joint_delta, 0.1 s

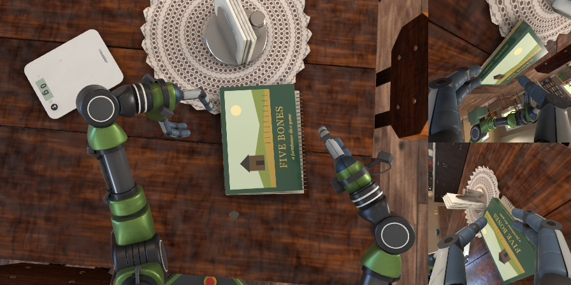R joints -32 36 65 78 -52 86, 646 306 156, 32 70 -64, 17 -70 -69, 42, tips 0 -30 145, 12 29 146, -12 29 146. L joints 63 20 98 71 -97 147, 448 539 144, 35 -51 -79, 91 -1 41, 63, tips 0 41 145, 12 -39 146, -12 -39 146. Torso joints 529. Camera 362 384 1056, 9 9 -99, 76 -65 1

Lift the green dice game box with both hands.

R475546362611585404501t500500500i500501500m500501500 L465470488493559491501t500500500i500500500m500500500
